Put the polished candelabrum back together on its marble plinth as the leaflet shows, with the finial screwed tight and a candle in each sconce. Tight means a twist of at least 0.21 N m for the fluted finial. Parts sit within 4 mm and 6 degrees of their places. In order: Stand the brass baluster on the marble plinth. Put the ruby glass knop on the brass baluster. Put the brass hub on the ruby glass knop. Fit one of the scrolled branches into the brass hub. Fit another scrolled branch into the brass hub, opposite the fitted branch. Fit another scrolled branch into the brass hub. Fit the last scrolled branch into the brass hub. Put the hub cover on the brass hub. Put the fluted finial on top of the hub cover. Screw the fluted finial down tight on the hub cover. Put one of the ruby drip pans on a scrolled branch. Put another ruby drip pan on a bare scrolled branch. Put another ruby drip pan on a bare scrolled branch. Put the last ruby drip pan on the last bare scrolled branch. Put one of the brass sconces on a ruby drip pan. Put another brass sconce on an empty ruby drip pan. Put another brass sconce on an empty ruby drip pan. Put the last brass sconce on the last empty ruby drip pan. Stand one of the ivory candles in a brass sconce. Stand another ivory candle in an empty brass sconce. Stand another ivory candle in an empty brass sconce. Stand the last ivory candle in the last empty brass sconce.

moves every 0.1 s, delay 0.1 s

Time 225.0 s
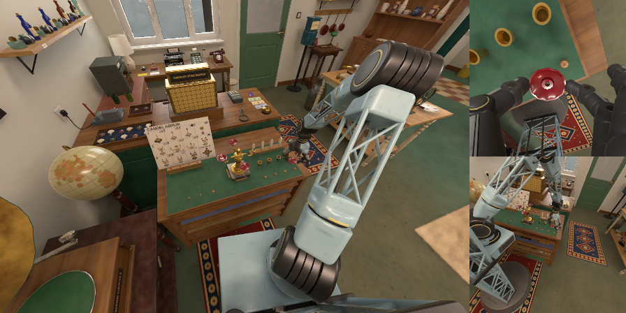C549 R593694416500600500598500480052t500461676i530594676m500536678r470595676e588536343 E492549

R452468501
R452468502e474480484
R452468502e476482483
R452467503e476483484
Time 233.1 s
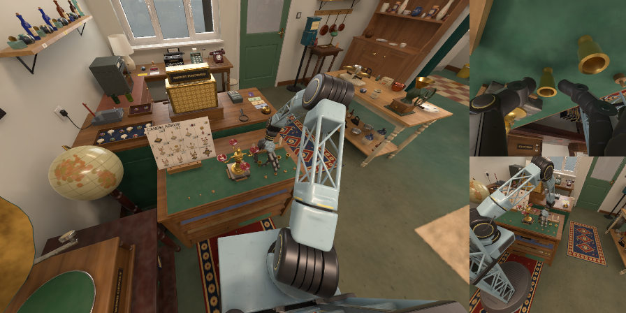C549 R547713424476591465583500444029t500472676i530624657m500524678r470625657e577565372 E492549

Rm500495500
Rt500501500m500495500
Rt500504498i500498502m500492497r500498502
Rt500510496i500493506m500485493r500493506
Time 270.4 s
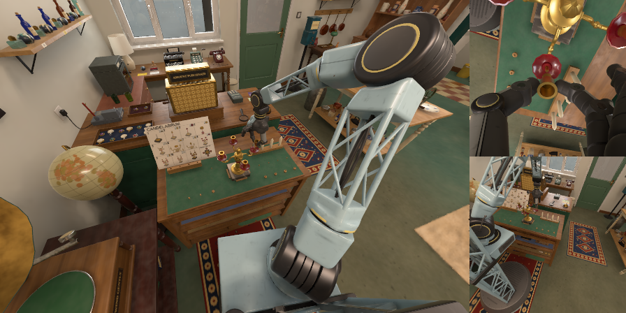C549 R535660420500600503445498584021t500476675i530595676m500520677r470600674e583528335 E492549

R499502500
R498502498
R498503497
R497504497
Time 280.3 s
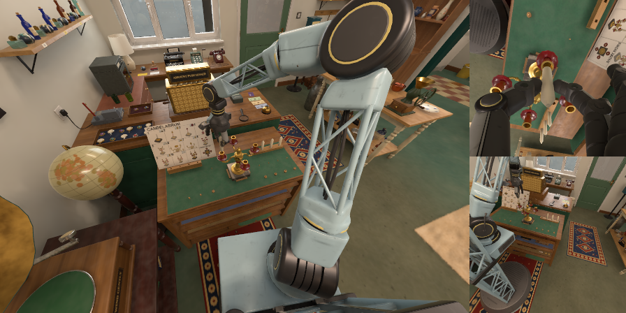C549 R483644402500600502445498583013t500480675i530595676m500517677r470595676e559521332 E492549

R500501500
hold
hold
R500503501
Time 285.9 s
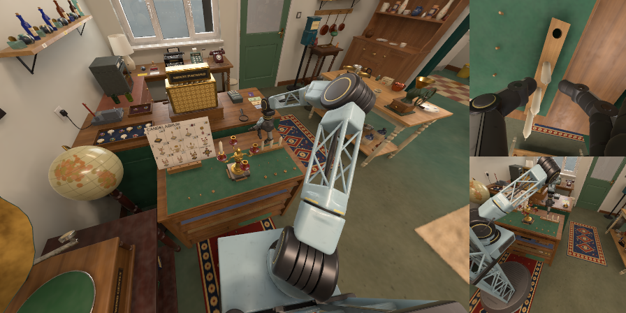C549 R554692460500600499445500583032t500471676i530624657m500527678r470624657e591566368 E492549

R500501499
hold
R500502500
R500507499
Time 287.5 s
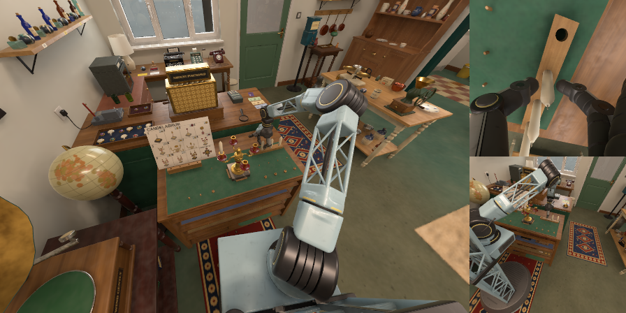C549 R554704458500600500445500584023t500475676i530619662m500522678r470620661e591570371 E492549

Rt500506500m500495500
Rt500503499i500505495m500497499r500505496
Rt500506497i500503498m500491496r500502498
Rt500509496i500499501m500484493r500498502
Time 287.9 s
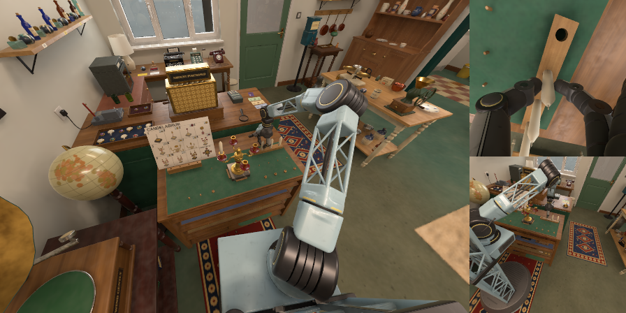C549 R554704459500600500445500584016t500480676i530619662m500519678r470620661e591570371 E492549

R500500500t500510496i500495504m500483493r500493505
R500497500t500510496i500492506r500493505
R500494500i500492506r500493505
R500489500i500494504r500492505e502493495
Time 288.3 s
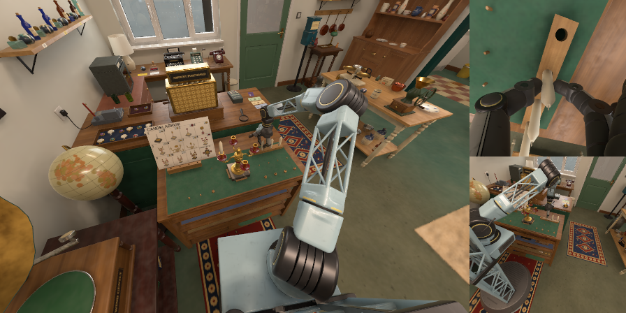C549 R554703459500600500445500584014t500481675i530614666m500517677r470613667e591570370 E492549

R500484500i500494504r500492505e502490493
R500482500i500495503r500493504e501488492
R499482500i500495503r500493504e500488493
R500486500e500491494
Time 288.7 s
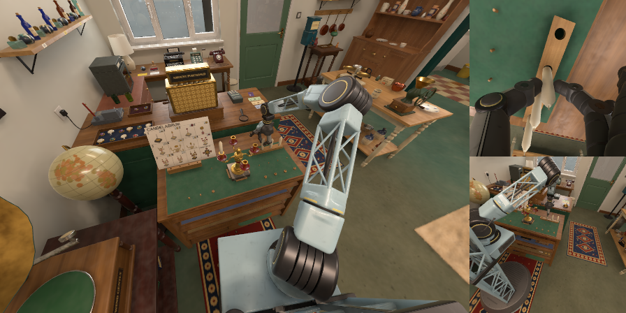C549 R554696459500600500445500584014t500481675i530607671m500517677r470604672e591566368 E492549

R501491500i500496502r500495502e500494496
Re500496497
Ri500496502r500497501
R500501500i500496502r500496501
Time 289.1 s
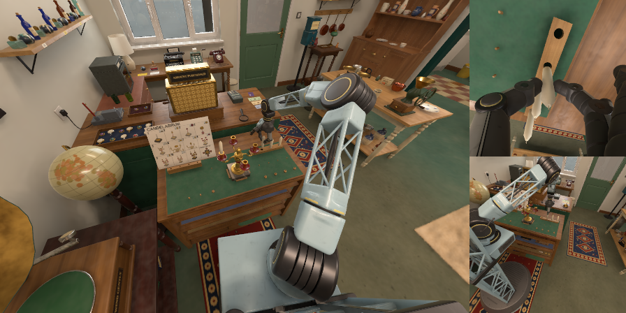C549 R554693459500600500445500583014t500481675i530602673m500517677r470597675e591564367 E492549

hold
R499500500i500497501
R495495497
R489488494i500497501
R480478490
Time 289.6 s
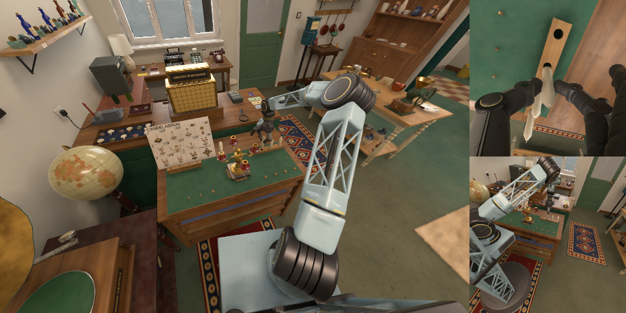C549 R553691458500600500445500584014t500481675i530597675m500517677r470594676e590562366 E492549

R473470486e490475487
R467463483e487471484
R464460481500500500500e485470482
R462459481e483471482
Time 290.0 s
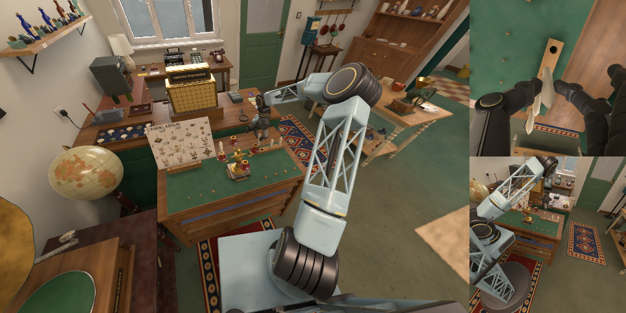C549 R541677452500600501445500584014t500481675i530596676m500517677r470594676e584551360 E492549

R461460482e482473482
R461461482e482476483
R459462483e482478484
R458463484500500501500e481480486
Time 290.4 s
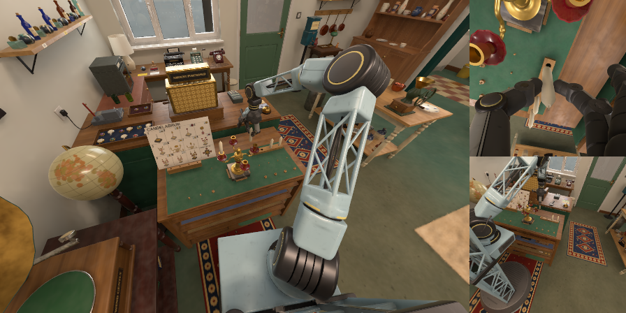C549 R524660444500600501445499584013t500481675i530596676m500517677r470594676e576540353 E492549

R457465484e480482487
R458470485e480486490
R460476487e482489493
R471489491e487494497
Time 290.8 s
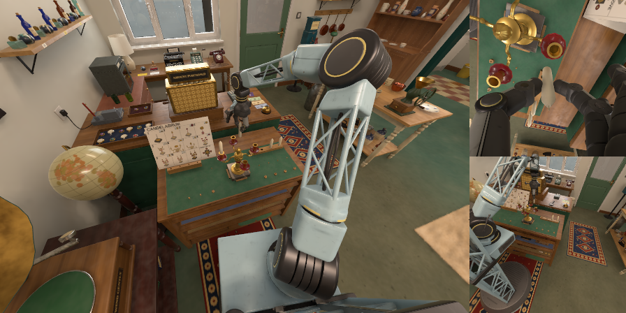C549 R506645438499600502445498584013t500481675i530596676m500517677r470594676e568534349 E492549

R483500494e493499500
R493504498
hold
R500501500
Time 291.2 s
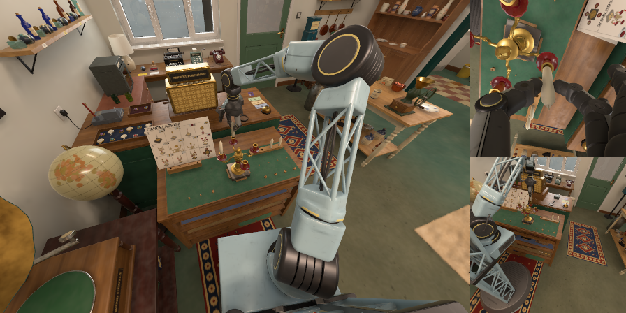C549 R500644435499600501445499584013t500481675i530596676m500517677r470594676e566534349 E492549

hold
R500502500
R500503500
R501505500
R501507500
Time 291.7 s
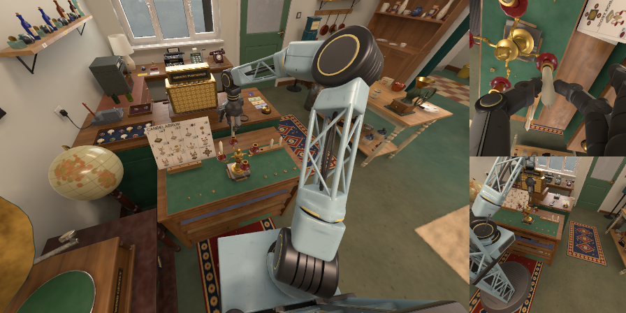C549 R499645435499600501445499584013t500481675i530596676m500517677r470594676e566535349 E492549

R501507500
R500507500
R500507500
R500507500
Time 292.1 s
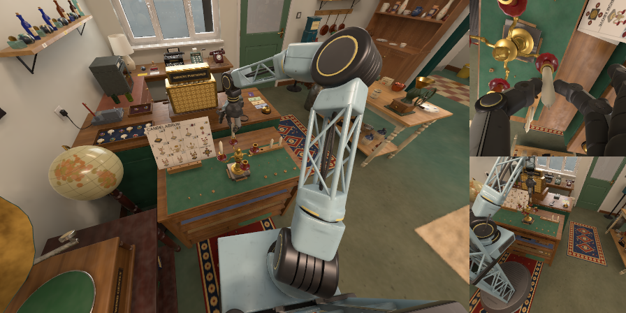C549 R500647435499600501445499584013t500481675i530596676m500517677r470594676e566535350 E492549

R500506499
R500506499
R500506500
R501507500
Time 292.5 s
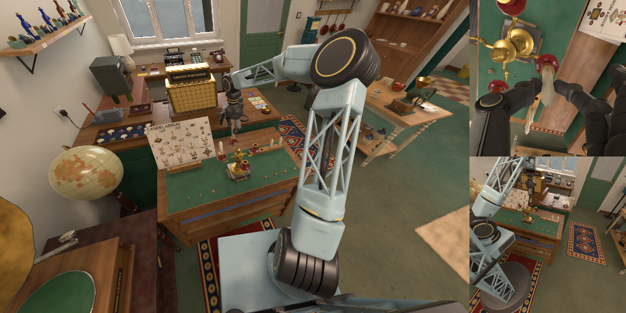C549 R500650435499600501445499584013t500481675i530596676m500517677r470594676e566536351 E492549

R501507500
R501506500
R500506500
hold
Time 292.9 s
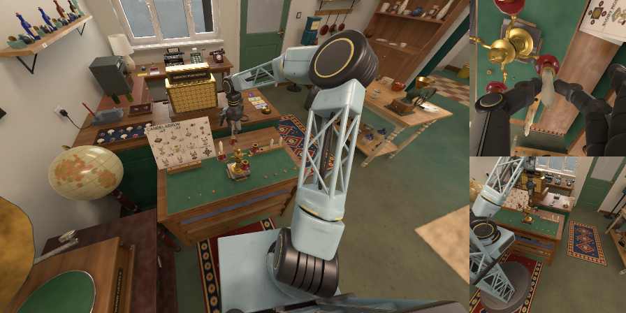C549 R500652435499600501445499584013t500481675i530596676m500517677r470594676e566537352 E492549

R500502500
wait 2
R500501500t500505498m500492497
Rt500499500m500499500
Rm500501500
R500501500
Rt500499500m500501500
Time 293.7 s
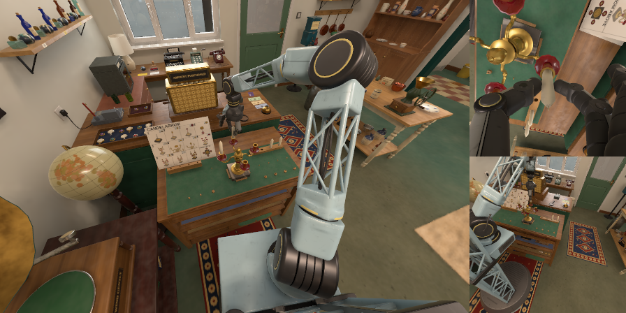C549 R500653435499600501445499584017t500479675i530596676m500519678r470594676e566537352 E492549

Ri500502499m500501500r500502499
Rt500494500i500505497m500505500r500506498
Rt500491500i500516491m500507500r500517491
Rt500493500i500517490r500520489
Ri500516490r500519488
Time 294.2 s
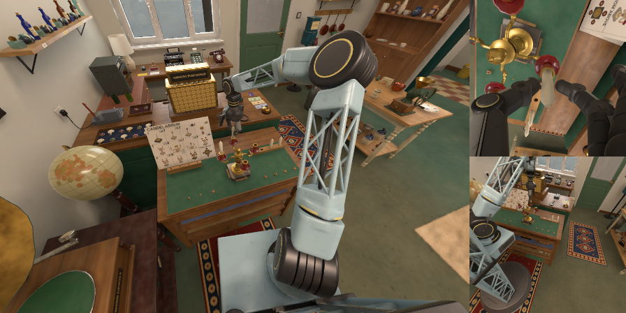C549 R500653435499600501445499584028t500473675i530606670m500525678r470605671e566537352 E492549

R500499500i500513491r500513490
R500492500i500510492r500508493
R501482500i500506495r500505495
R507472502i500502498
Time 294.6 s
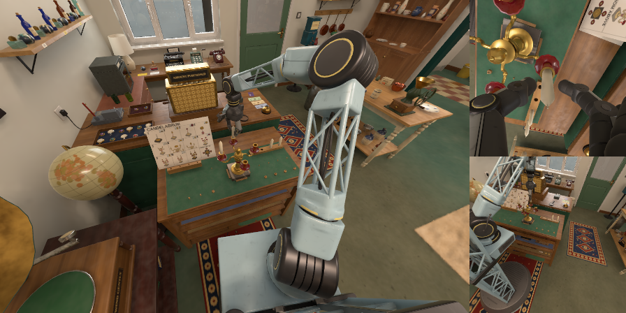C549 R500650435499600501445499584033t500471675i530622660m500527678r470622659e566535350 E492549

R514470505i500505496r500502498e509491488
R528492512e516500497
R541519518i500502498e520510506
R546534520e522515510
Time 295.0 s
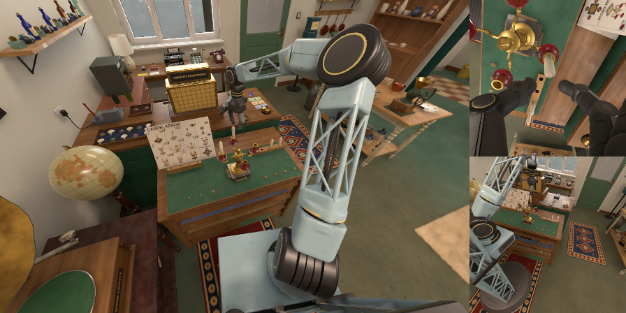C549 R509643439499600502445498584033t500471675i530625657m500527678r470624657e572536350 E492549

R546535519e521516511
R546533519e521517510
R546534519e521518510
R546534519e521519511
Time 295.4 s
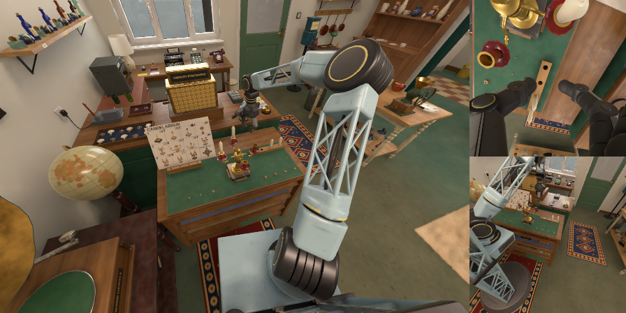C549 R528657447499600501445499584033t500471675i530624657m500527678r470624657e581544355 E492549

R546533519e520520511
R546533519e519521511
R546533519500500499500e519523511
R545533519e519524511
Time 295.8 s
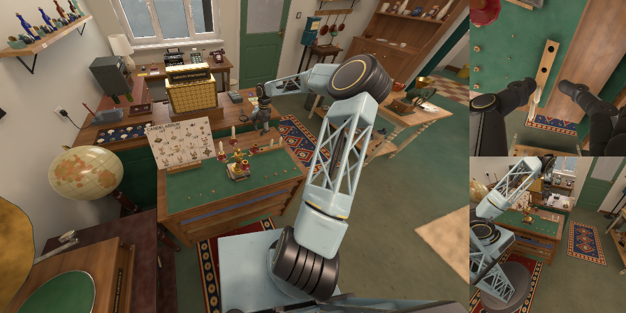C549 R548671455499600500445499584033t500471675i530624657m500527678r470624657e590554360 E492549

R544535518e518525511
R543535517e517526510
R538534516e515526510
R526529511
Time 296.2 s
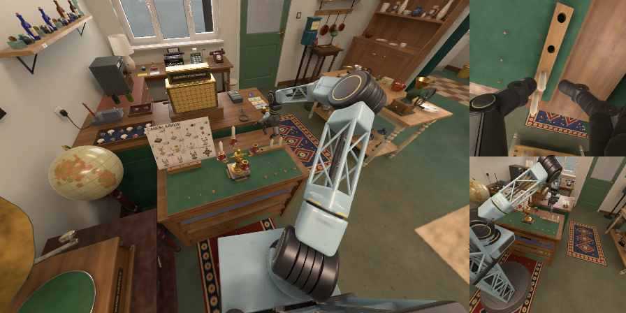C549 R566685463499600500445500584033t500471675i530624657m500527678r470624657e597566365 E492549

R514521506
R505511502
hold
hold
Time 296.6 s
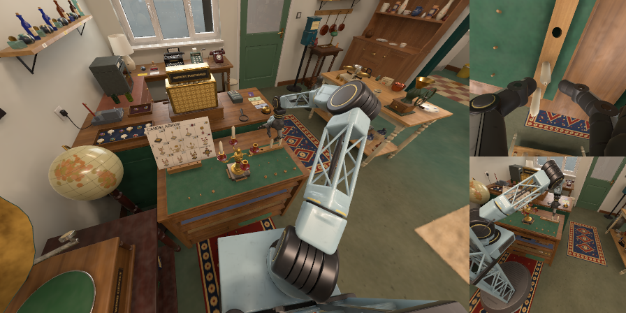C549 R572693466499600500445500584033t500471675i530624657m500527678r470624657e599570367 E492549

hold
hold
R500507499
R500513497
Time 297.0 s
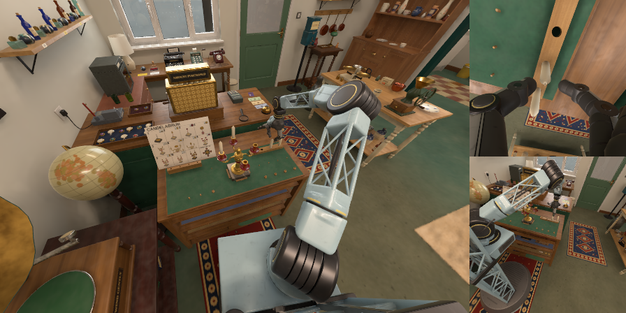C549 R572693466500600500445499584033t500471675i530624657m500527678r470624657e598570367 E492549

R499521497
R499523498t500501500m500499500
R499522499t500500501
R500517499t500504499i500497502m500494498r500499502
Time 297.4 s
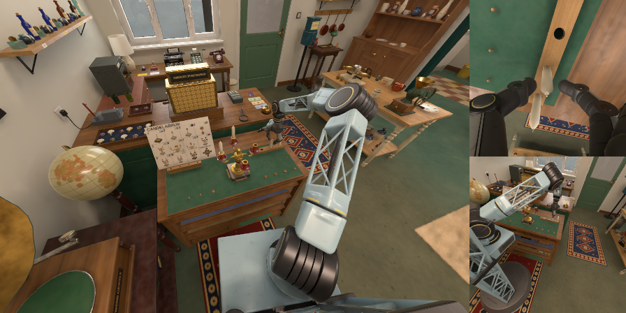C549 R572701465500600500445500584032t500471675i530624657m500526678r470624657e598574369 E492549

Rt500502500i500500499m500498500r500501500
R500503500t500503499i500501500m500497499r500499501
Rt500506498i500497503m500492498r500495504
Rt500501501i500501499m500500501r500500499
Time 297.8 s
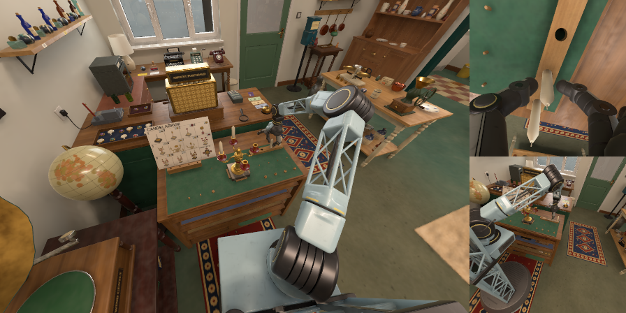C549 R572704465500600500445500584026t500474675i530624657m500523677r470624658e598575370 E492549

Rt500504501m500499502r500502498
Rt500502501m500499502
Rt500504501m500496501
Rt500504500i500501500m500495500
